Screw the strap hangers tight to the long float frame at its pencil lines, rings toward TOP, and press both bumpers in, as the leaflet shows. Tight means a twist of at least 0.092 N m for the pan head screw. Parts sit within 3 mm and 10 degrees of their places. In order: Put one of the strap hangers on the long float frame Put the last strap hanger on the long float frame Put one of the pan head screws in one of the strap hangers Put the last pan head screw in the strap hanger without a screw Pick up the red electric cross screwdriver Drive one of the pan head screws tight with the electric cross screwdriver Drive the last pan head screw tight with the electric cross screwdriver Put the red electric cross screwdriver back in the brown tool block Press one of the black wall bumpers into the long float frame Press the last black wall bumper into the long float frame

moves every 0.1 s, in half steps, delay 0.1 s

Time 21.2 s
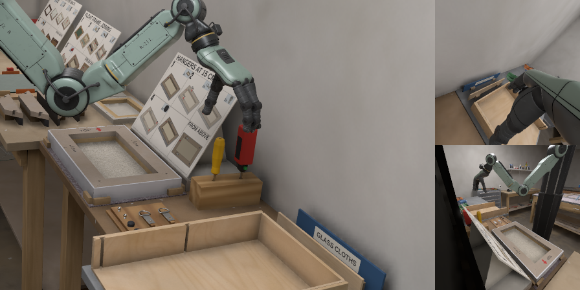C521 R521618603506600501580496440115t519487648i527625649m505626650r484626645e425618611

hold
R500494500
R500480500e500482500
R500464500e500464500
R498454499e500456500
R498456499e500458500
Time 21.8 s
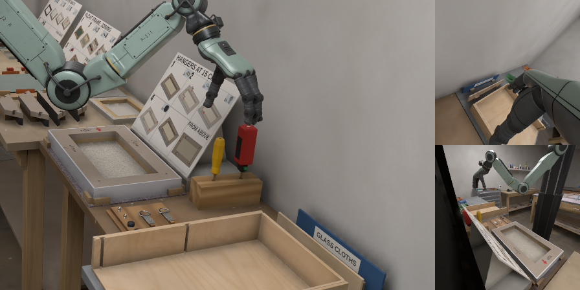C521 R521612603506600501580496440115t519487648i527625649m505626650r484626645e426614611

R500462500e498460499
R500476500e496472500
hold
hold
hold
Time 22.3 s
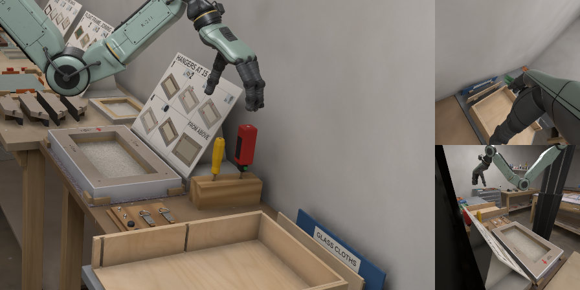C521 R521605602506600501580496440115t519487648i527625649m505626650r484626645e425605611

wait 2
Rm500499500
Ri498500500m500486501r500492501
Ri495500500m501449484r500462497
Ri493500499m502433456r502429468
Rm502450448r502438444
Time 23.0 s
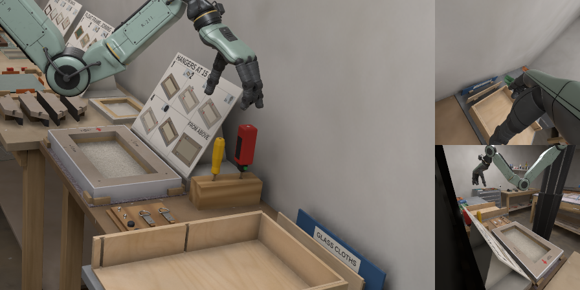C521 R521605602506600501580496440099t519487648i524625649m506586641r483597645e425605611

Rm502480463r504469443
Rr501494467
Rm500499493
Rm500500495
hold
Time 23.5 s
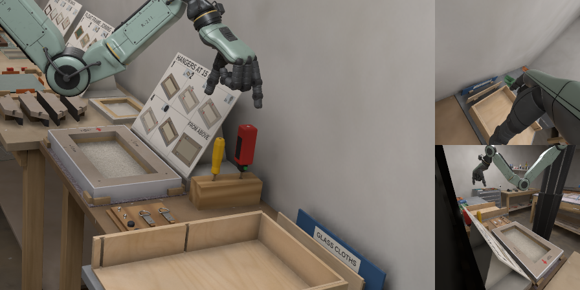C521 R521605602506600501580496440083t520487647i520625648m508552591r486549580e425605611

hold
hold
R496518500499492502500t500503501i500498501
R490538501496482502500t500502501i500493502
R486552501496474500500t500504501
R481560501495468497500t500505501i500494501
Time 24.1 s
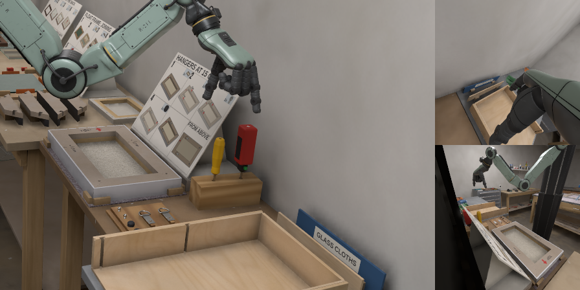C521 R520610602505600500584496446079t520489648i520622649m508552590r486549580e423608610

R477564503495468493500t500506500i500495500
R475564504495468488500t500507500i500496500
R472562505495468485500t500508500i500496500
R469560505493470484500t500505500i500495500
R468558504493472484500t500504500i500492500
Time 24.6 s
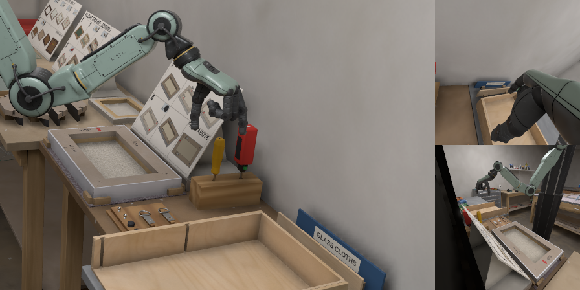C521 R514627603513599497596486474065t520499649i520613650m508552590r486549580e404620606

R467558506494470483500t499505500i499495500
R464560507491470483500t499508500i499495500
R461560508492470486500t500509498i500495499
R457562510493468489500t500510492i500492493
R452562512492468493500t502510485i501491488
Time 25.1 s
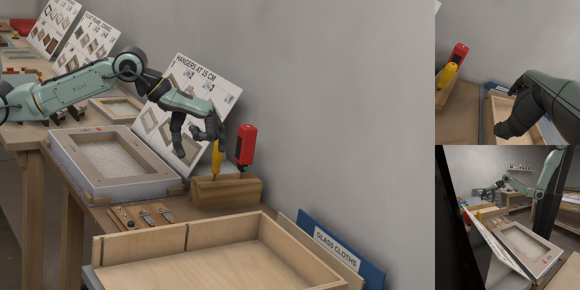C521 R505643605529596495596471504049t519509648i519603650m508552590r486549580e380628604

R446562513493468500500t502509482i502491484
R441560515495468504500t502508488i502492487
R435556518497468505500t501508495i502492493
R428552517498468503500t500509499i501491498
R428542514498474496500t500508500i501490500
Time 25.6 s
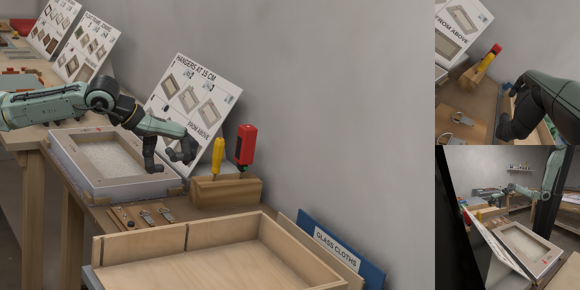C521 R490659608531595499589471534026t522525629i522588631m508552590r486549580e363631605

R432530510499482490500i500495500
R449518505500490488500t501504500i501495500
R468510503499496490500t500498499i500498499
R483506502499498495500t501505497i502490496m500500497r500500497
R493504500t500499500i500499500m500501500r500500499
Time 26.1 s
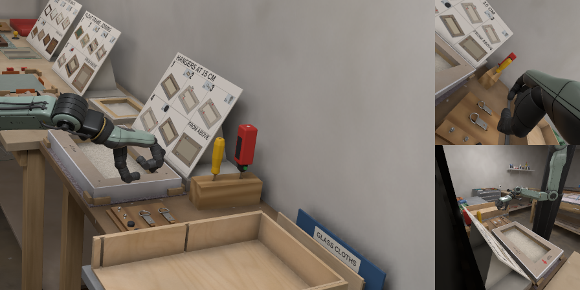C521 R474666610539592502581465548013t522533629i523577630m508552590r486549580e346630608

Rt500503500m500500501
Rt500504499i500498500m500500501
Rt501511495i502489495m500500496r500500497
Rt500500501i500502501m500500501r500500501
Rm500500502
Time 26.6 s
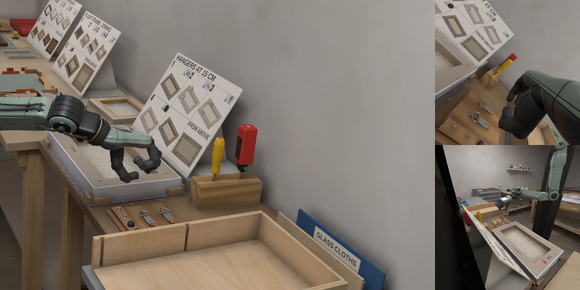C521 R473667610539592502580465548003t523540626i525570628m508552588r486549578e345630608

Rm500500502
hold
hold
hold
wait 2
R509510501500500507500
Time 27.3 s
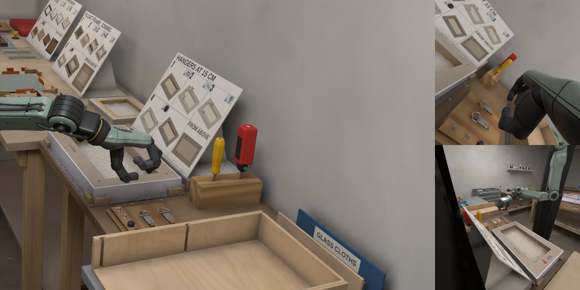C521 R473667610539592502580465548009t523537629i524577631m508552589r486549580e345630608

R517522503501500519500
R523532504499500525500
R524540502499500530500
R520542502500500532500
R513540501499498530500
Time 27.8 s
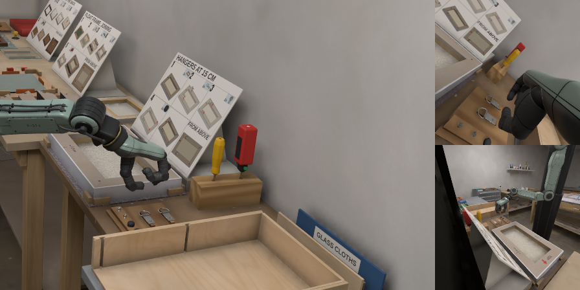C521 R477675611519598502586482549009t523536629i524577631m508552589r486549580e356631605

R509532501500500523500
R507522500500500516500
R503510499499500509500
R500504500
hold
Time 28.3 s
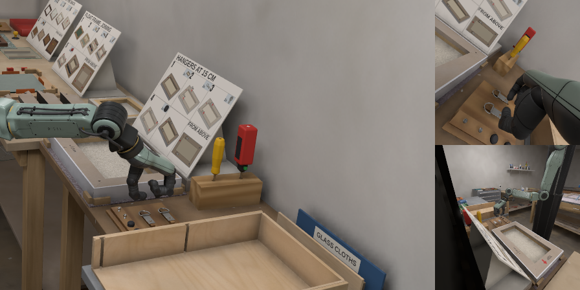C521 R479682611502600501587497549009t523536629i524577631m508552589r486549580e368630604

hold
hold
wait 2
R500514500
R500530500499498502500
R500544500
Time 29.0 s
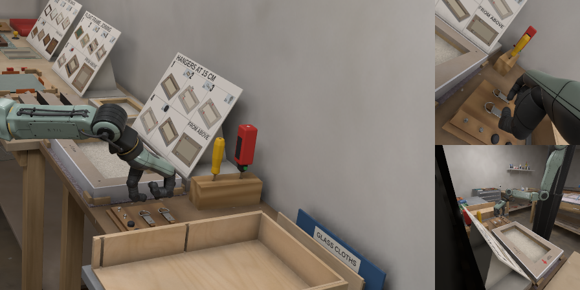C521 R479684611502600501587497549009t523536629i524577631m508552589r486549580e368630604

R502548501
R502544501
R500534500
R500524500
R500516500
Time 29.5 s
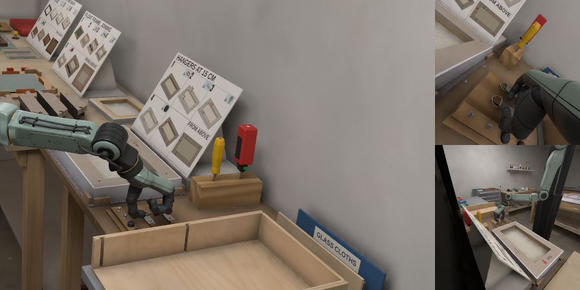C521 R479695611502600501587498550009t523536629i524577631m508552589r486549580e369630604

R500508500
hold
hold
Rt500504500i500496500
Rt499506500i500495500
Rt500505500i501495500
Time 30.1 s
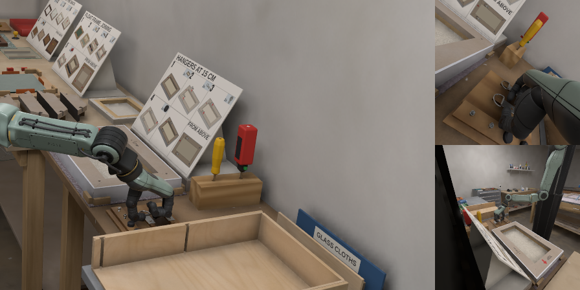C521 R479697611502600501587498550006t523538629i524575631m508552589r486549580e370630603

Ri501495500
Rt500498499i500498499
Rt500499498i500498498m500500497r500500497
Rt500502499i500497499m500500496r500500496
Rm500500496
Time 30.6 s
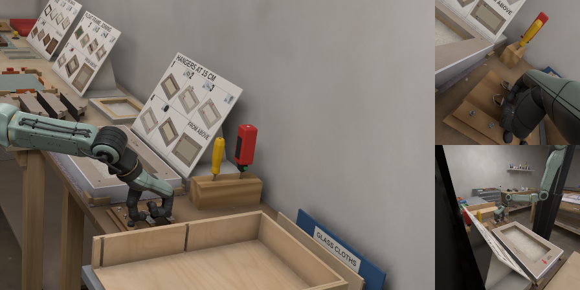C521 R479697611502600501587498550003t522540628i524571630m508552587r486549577e369630604

Rm500500497r500500497
Rm500500497r500501497
Rt501502499
hold
hold
hold
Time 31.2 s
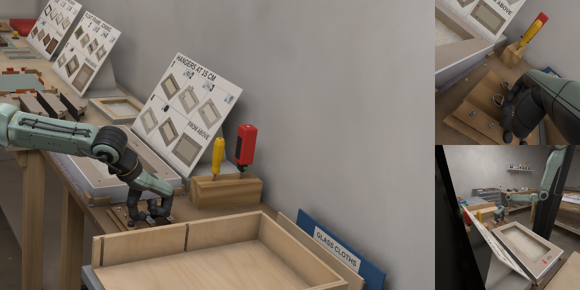C521 R479697611502600501587498550002t522540629i524570631m508552583r486550573e369630604

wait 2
R500496500
R500490500
R500480500
R500470500
R500466500
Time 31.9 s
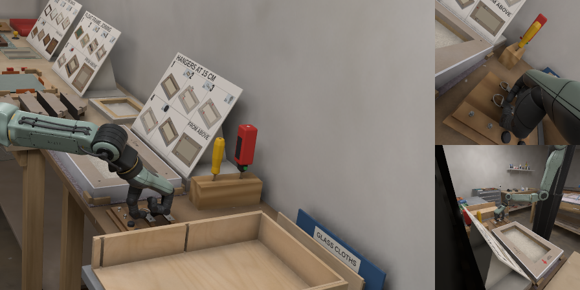C521 R479695611502600501587498550002t522540629i524570631m508552583r486550573e369630604

R500472500
R500480500
hold
hold
hold
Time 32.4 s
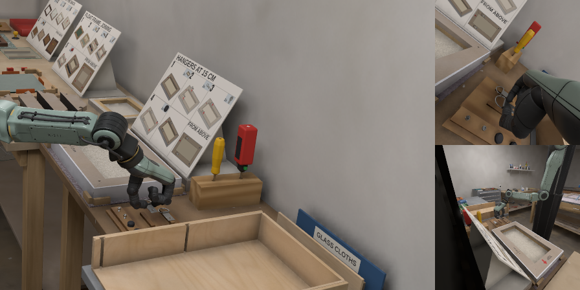C521 R479688611502600501587498550002t522540629i524570631m508552583r486550573e369630604

hold
R497494517502500497500
R493490537501500491500
R486486557502500485500
R483486571504502481500
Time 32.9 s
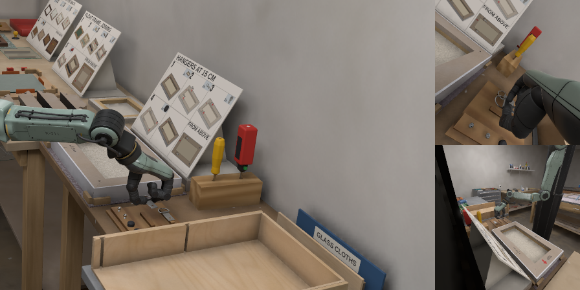C521 R478687617506600501587494550002t522540629i524570631m508552583r486550573e366630604

R481486586506502478500
R479486596509502475500
R478488598512500475500
R478490598514500476500
R478492598516500479500
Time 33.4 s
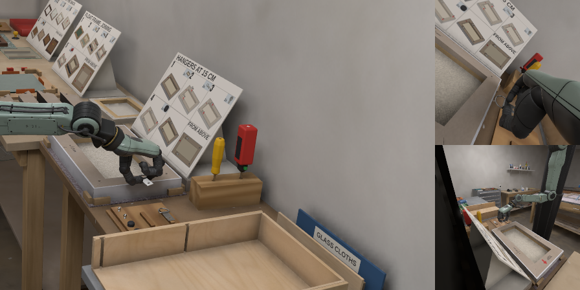C521 R472683644529595510583470546002t522540629i524570631m508552583r486550573e348630603

R480494599518500485500
R483494598516500493500
R484494601513500498500
R485494602511500501500
R485496602508500507500
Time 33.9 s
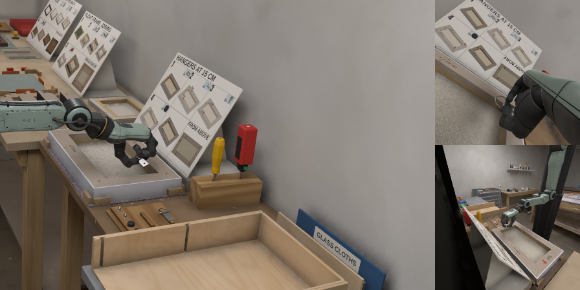C521 R467680672535591521581459541002t522540629i524570631m508552583r486550573e350630601

R484498604504500514500
R487496603498500520500
R487498603492500523500
R487498603489500524500
R487502603486500524500
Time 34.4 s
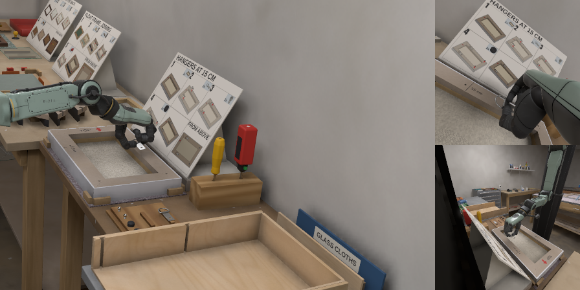C521 R462680697521596517587474542002t522540629i524570631m508552583r486550573e362631609

R487504599484500523500
R489506588486502520500
R491508573489502515500
R495508550491500511500
R496506532493500508500
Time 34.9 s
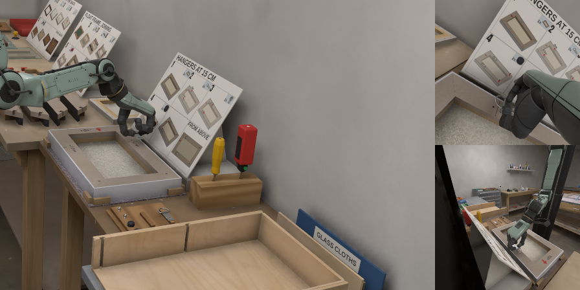C521 R457683721504600504590495542002t522540629i524570631m508552583r486550573e377626631

R497502517
R499500506
hold
R500500500
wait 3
R488506509500498500500
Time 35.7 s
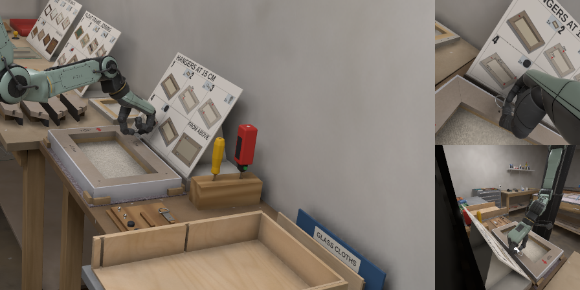C521 R457683724502600502591498542002t522540629i524570631m508552583r486550573e380624636

R476512518497496501500
R475514520497494501500
R481514517
R489516512
R495514504t500501500i500498499
